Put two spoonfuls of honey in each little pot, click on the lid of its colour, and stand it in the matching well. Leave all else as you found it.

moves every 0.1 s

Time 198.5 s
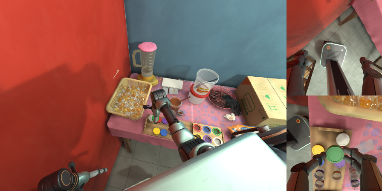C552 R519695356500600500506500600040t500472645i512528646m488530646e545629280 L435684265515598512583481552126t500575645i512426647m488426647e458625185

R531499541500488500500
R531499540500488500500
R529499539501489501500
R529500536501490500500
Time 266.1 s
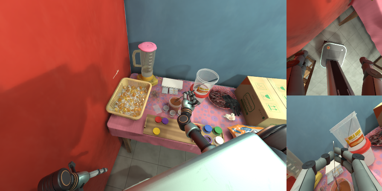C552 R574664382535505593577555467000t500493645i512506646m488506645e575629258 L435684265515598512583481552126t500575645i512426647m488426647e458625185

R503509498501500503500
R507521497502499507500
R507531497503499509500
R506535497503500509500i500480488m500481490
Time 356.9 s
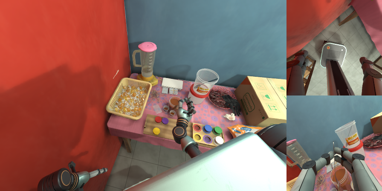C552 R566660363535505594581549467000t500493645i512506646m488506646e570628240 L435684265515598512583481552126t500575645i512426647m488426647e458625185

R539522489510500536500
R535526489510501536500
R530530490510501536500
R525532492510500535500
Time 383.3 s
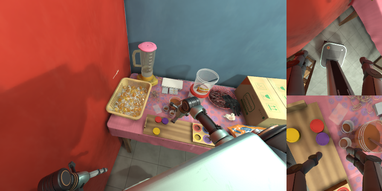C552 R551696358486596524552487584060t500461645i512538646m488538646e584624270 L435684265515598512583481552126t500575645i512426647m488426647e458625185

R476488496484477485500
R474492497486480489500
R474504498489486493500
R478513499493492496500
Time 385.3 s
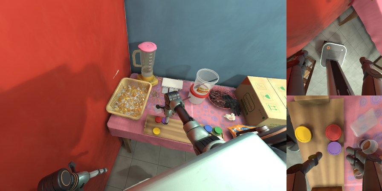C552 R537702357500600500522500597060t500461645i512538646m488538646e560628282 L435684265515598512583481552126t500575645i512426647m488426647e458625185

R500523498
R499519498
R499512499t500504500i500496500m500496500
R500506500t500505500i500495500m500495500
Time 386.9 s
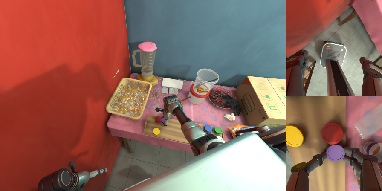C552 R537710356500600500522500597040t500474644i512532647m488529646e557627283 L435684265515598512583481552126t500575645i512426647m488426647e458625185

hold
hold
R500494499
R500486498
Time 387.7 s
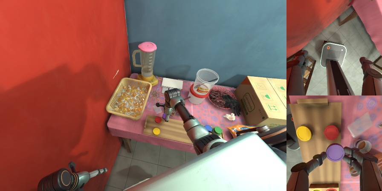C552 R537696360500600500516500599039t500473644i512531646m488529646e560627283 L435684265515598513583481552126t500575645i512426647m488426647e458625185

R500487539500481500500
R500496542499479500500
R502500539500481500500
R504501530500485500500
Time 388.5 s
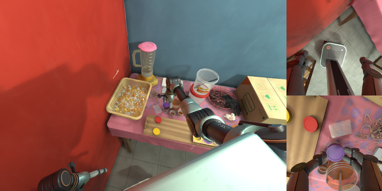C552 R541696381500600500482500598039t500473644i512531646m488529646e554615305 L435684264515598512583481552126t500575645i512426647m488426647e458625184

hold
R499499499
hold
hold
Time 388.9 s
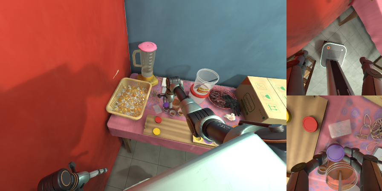C552 R541696381500600500482500598039t500473644i512531646m488529646e554615305 L435684264515598512583481552126t500575645i512426647m488426647e459625184

hold
R501502499t500526490m500476492
R503506499
R502507499
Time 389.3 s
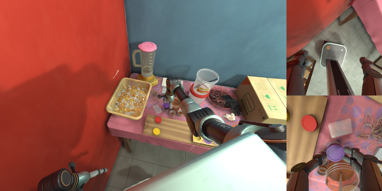C552 R541698381500600500482500598039t500473644i512531646m488529646e554615306 L435684265515598512583481552126t500575645i512426647m488426647e458625184

R501506499
R500507499
R500508499
R500507499
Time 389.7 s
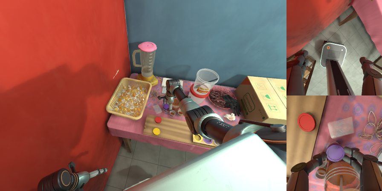C552 R541701381500600500482500598039t500473644i512531646m488529646e553614307 L435684264515598512583481552126t500575645i512426647m488426647e458625184

R500506499
R500505499
R500504499
R500502499
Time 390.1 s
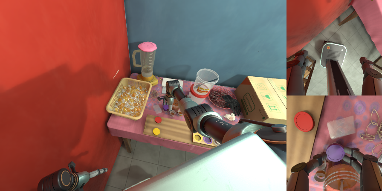C552 R542704381500600500482500598039t500473644i512531646m488529646e551613309 L435684264515598512583481552126t500575645i512426647m488426647e458625184

hold
hold
hold
hold
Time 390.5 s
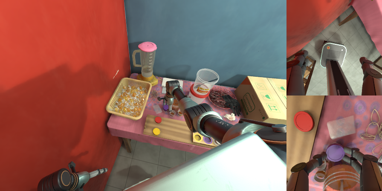C552 R542704381500600500482500598039t500473644i512531646m488529646e551612309 L435684264515598512583481552126t500575645i512426647m488426647e458625184

hold
hold
R500501499
R500504499
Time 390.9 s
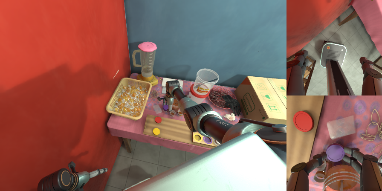C552 R542705381500600500482500598039t500473644i512531646m488528646e551612309 L435684265515598512583481552126t500575645i512426647m488426647e458625185

R500506498
R500508497
R500510497
R500510497
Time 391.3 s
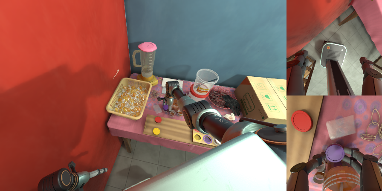C552 R542706382500600501482499598040t500472644i512530646m488527645e550611312 L435684265515598513583481552126t500575645i512426647m488426647e459625186

R500509497t500528489m500479494
hold
hold
hold
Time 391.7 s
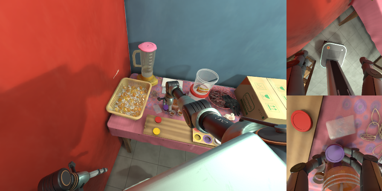C552 R542706383500600501482499598040t500472644i512530646m488527645e550610313 L435684265515598513583481552126t500575645i512426647m488426647e458625186

hold
hold
hold
R499500497
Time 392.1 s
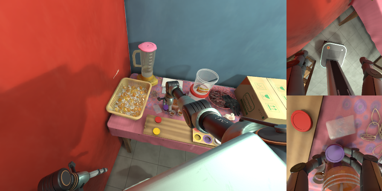C552 R542706383500600501482499598040t500472644i512530646m488527645e550610313 L435684265515598513583481552126t500575645i512426647m488426647e458625186

R498490496
R496475496
R496461496
R504461485500503500500
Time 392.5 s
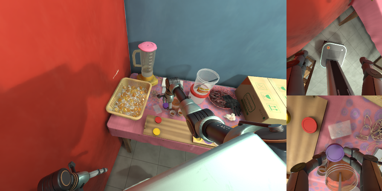C552 R540694380500600500483500598039t500472644i512530646m488528646e554616304 L435684264515598512583481552126t500575645i512426647m488426647e458625184

R517472470500507500500
R527487459500510500500
R534496456500511500500
R539500456499511500500
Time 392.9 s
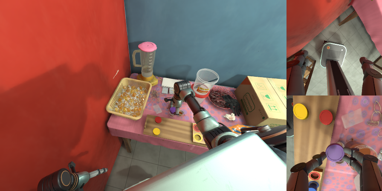C552 R552689364500600501497499600039t500472644i512530646m488528646e570623289 L435684265515598512583481552126t500575645i512426647m488426647e458625185

R542500459499510501500
R543500461500510501500
R545501462500510500500
R545501462500509500500
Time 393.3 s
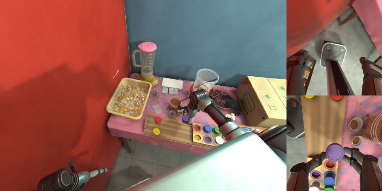C552 R570690348500600501511499599039t500472644i512530646m488528646e593618275 L435684265515598512583481552126t500575645i512426647m488426647e458625185

R544500463499508500500
R543501463499508500500
R543503463500507500500
R544507463
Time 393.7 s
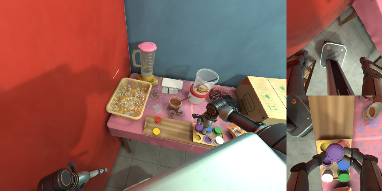C552 R589691332500600500522500598039t500472644i512530646m488528646e614600267 L435684265515598512583481552126t500575645i512426647m488426647e458625185

R542509465
R534509471
R523506480
R512503489
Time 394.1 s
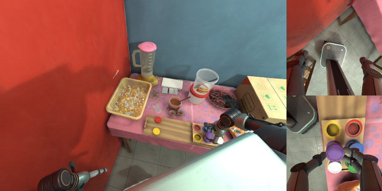C552 R602695322500600500522500598039t500472644i512530646m488528646e623585266 L434684265515598512583481552126t500575645i512426647m488426647e458625185

hold
R500499499
hold
hold
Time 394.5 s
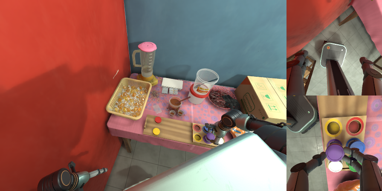C552 R602695322500600500522500598039t500472644i512530646m488528646e623583266 L434684265515598512583481552126t500575645i512426647m488426647e458625185

hold
hold
hold
R500503498
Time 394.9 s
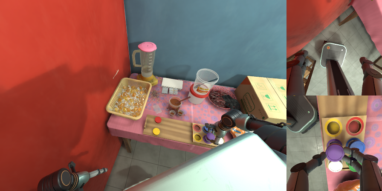C552 R602695322500600500522500598039t500472644i512530646m488528646e623584266 L434684265515598512583481552126t500575645i512426647m488426647e458625185

R501507497
R501508497500501500500
R500507499
R499507499
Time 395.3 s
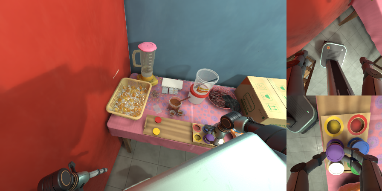C552 R603699321500600500523500597039t500472644i512530646m488528646e621588264 L434684265515598512583481552126t500575645i512426647m488426647e458625185

R499507499
R499506499
R499505499t500522493i500483496m500484496
R499503500t500507498i500494499m500494499
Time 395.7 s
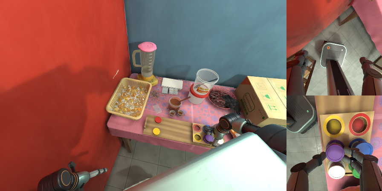C552 R603702321500600500523500597040t500472645i512531646m488528646e619593262 L435684265515598512583481552126t500575645i512426647m488426647e458625185

R500502499t500499500i500501500m500501500
Rt500498500i500502500m500502500
R500501499t500498500i500503500m500503500
Rt500497500i500503500m500503500
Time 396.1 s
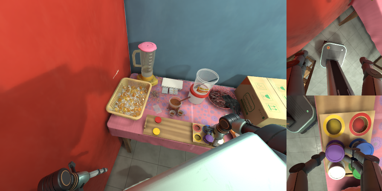C552 R603702321500600500523500597046t500469645i512533646m488531646e619593261 L435684265515598512583481552126t500575645i512426647m488426647e458625185

hold
Ri500501500
hold
Rt500499500i500499500m500501500
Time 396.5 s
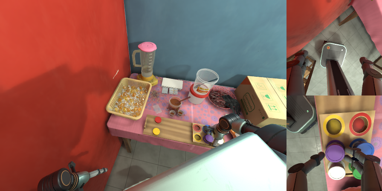C552 R603702321500600500523500597049t500467645i512535646m488532646e619593262 L435684265515598512583481552126t500575645i512426647m488426647e458625185

Rt500498500
Rt500498501i500500501m500502501
Rt500498501
R499495499
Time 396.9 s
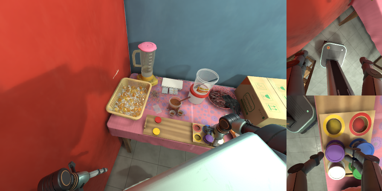C552 R603702321500600500523500597052t500465645i512535647m488534647e619593261 L435684265515598512583481552126t500575645i512426647m488426647e458625185

R499488500
R492482503
R478480510
R465484516t500496500i500504500m500504500
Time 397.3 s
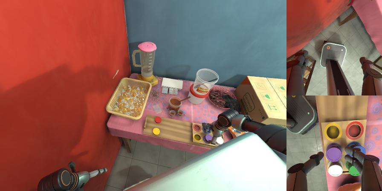C552 R597696324500600500522500597053t500464646i512535647m488535647e621589264 L434684265515598512583481552126t500575645i512426647m488426647e458625185

R457491520
R452496522
R451498523
R451499524
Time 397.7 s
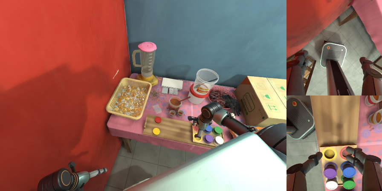C552 R578694333500600500523500597060t500461646i512538647m488538647e609606264 L435684265515598512583481552126t500575645i512426647m488426647e458625185

R452500523
R451500522
R453500522
R453500522
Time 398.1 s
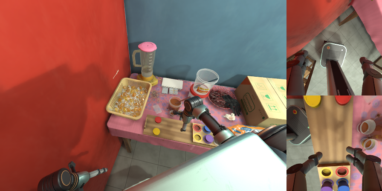C552 R558695343500600500523500597060t500461646i512538647m488538647e588622269 L435684265515598512583481552126t500575645i512426647m488426647e458625185

R451499523
R452499523
R452500522
R454502521
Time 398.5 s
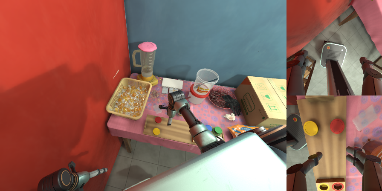C552 R538695353500600500522500597060t500461646i512538647m488538647e566628277 L435684265515598512583481552126t500575645i512426647m488426647e458625185

R456505521
R465507516
R477508510
R488507505
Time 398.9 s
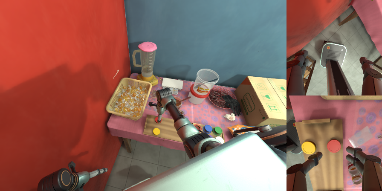C552 R525699359500600500522500597060t500461646i512538647m488538647e551627284 L435684265515598512583481552126t500575645i512426647m488426647e459625185

hold
hold
hold
R500499499
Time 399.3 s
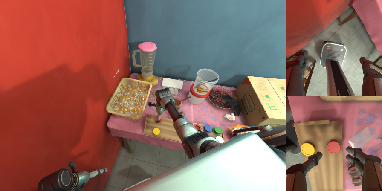C552 R524699359500600500522500597060t500461646i512538647m488538647e550627285 L435684265515598512583481552126t500575645i512426647m488426647e458625185

R499502499
R499508497
R499515496
R500520497
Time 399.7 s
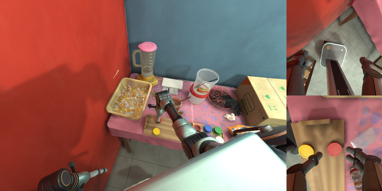C552 R524704358500600500522500597060t500461646i512538647m488538647e549627285 L435684265515598512583481552126t500575645i512426647m488426647e458625185

R500519498
R500515499
R500510499t500505500i500495500m500495500
R500505499
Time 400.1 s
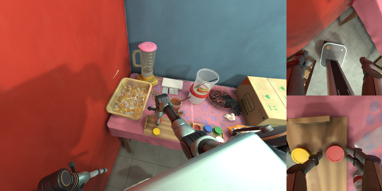C552 R524710358500600500522500597056t500463646i512536647m488536647e548626286 L435684265515598512583481552126t500575645i512426647m488426647e458625185

Rt500505500i500495500m500495500
Rt500505500i500495500m500499500
Rt500505500i500499500
Rt500505500
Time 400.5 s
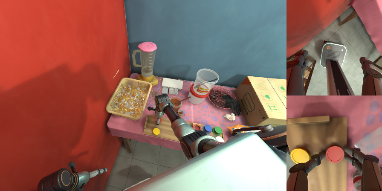C552 R524710358500600500522500597049t500468646i512534647m488535647e547626287 L435684265515598512583481552126t500575645i512426647m488426647e458625185

Rt500505500
Rt500505500
Rt500505500
Rt500505500
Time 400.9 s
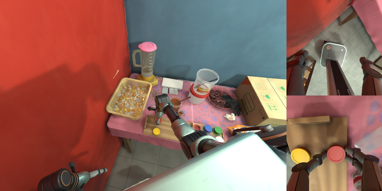C552 R524710358500600500522500597046t500472646i512535647m488535647e548626287 L435684265515598512583481552126t500575645i512426647m488426647e458625185

Rt500505499i500496499m500496499
Rt500515495i500486497m500487498
Rt500525490i500478495m500478495
R500496499t500527488i500476494m500476494
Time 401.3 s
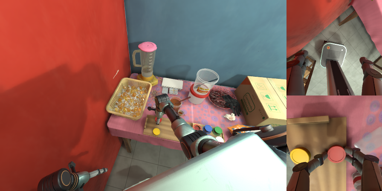C552 R524710358500600500522500597041t500476645i512533647m488534647e548626286 L435684265515598512583481552126t500575645i512426647m488426647e458625185

R500489499t500527488i500475493m500475493
R500477500500499500500t500527488
R501463500m500475493
R506462501500492500500
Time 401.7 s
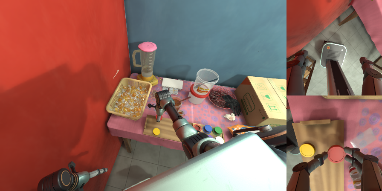C552 R524699358500600500521500598040t500476645i512532646m488534646e549627284 L435684265515598512583481552126t500575645i512426647m488426647e458625185

R514474503500481500500
R522486506500471500500
R527495507500465500500
R530499508500461500500
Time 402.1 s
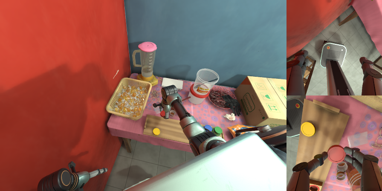C552 R534694361500600500477500597040t500476645i512532646m488534646e556627285 L435684265515598512583481552126t500575645i512426647m488426647e458625185

R529501507499461500500
R529500507500461500500
R528499507500461500500
R525500507500466500500
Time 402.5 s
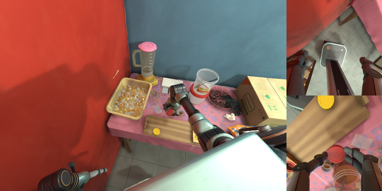C552 R546695365500600500429500570040t500476645i512532646m488534646e565624288 L435684265515598512583481552126t500575645i512426647m488426647e458625185

R521500507500472500500
R516501508500481500500
R510502511500490500500
R506502510501496500500
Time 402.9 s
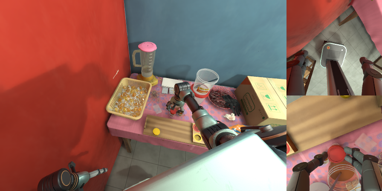C552 R552696369500600499414500552040t500476645i512532646m488534646e567622292 L435684265515598512583481552126t500575645i512426647m488426647e458625185

hold
hold
hold
hold
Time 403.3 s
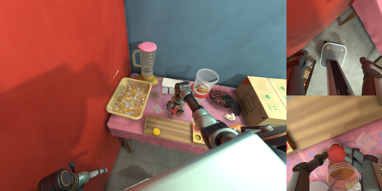C552 R552696370500600500414500551040t500476645i512532646m488534646e567621293 L435684265515598512583481552126t500575645i512426647m488426647e458625185

hold
hold
hold
R500505500
